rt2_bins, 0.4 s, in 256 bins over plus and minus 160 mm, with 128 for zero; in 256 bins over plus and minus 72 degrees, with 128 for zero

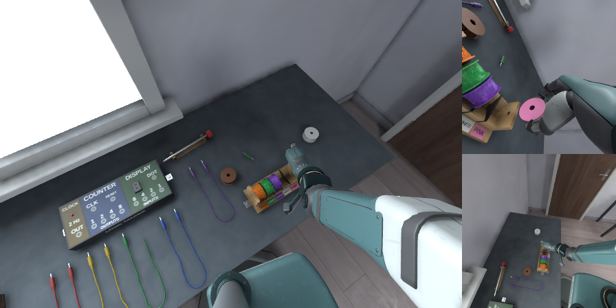R 252 433 123, 46 21 -86, -8 98 19, 43, tips 14 16 124, 21 74 125, 5 74 125. Base. Head 72 63. Camera -40 233 735, 14 43 -89, 95 -32 0

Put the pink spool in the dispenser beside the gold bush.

0 115 126 119 124 122 138 181 128 128 128 128 128 128 128 128 128 128 128 128 128 128
